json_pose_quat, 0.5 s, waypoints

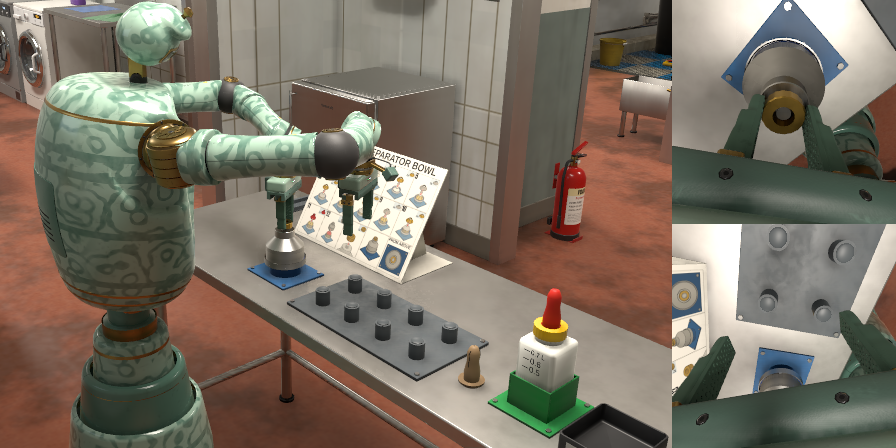R 473 -243 193, 0 1 -100, -81 -58 -1, 97. L 394 -30 134, 1 -1 -100, -74 -67 0, 36. Base. Camera -401 -1679 873, 46 80 -38, 87 -49 1
{"right": {"position": [0.473, -0.243, 0.193], "rotation": [0.004, -0.889, 0.457, 0.001], "gripper": 0.097}, "left": {"position": [0.394, -0.030, 0.134], "rotation": [0.001, 0.913, -0.408, 0.004], "gripper": 0.036}, "base": [0.000, 0.000, 0.000]}

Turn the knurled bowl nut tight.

{"right": {"position": [0.473, -0.242, 0.194]}, "left": {"rotation": [0.001, 0.935, -0.353, 0.003], "gripper": 0.047}}
